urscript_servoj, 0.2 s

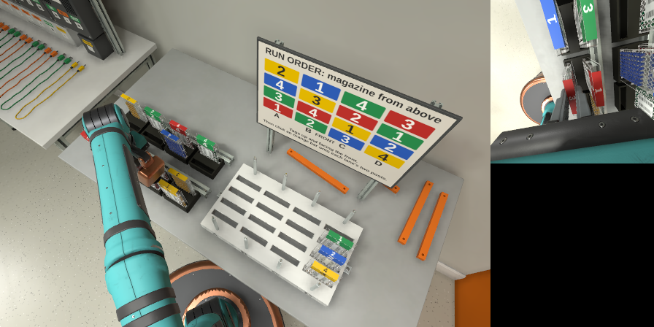R joints -61 -13 114 0 80 148, 280 401 130, 0 0 -100, 100 6 0, 13. Base. Camera 154 -116 905, 37 31 -88, 59 -81 -3
servoj([-1.0701, -0.2302, 1.9823, 0.0000, 1.3899, 2.5770])
rq_move(224)
set_base([0.000, 0.000, 0.0000])

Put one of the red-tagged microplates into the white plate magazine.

servoj([-1.0706, -0.2348, 1.8863, -0.0002, 1.4903, 2.5775])
rq_move(254)
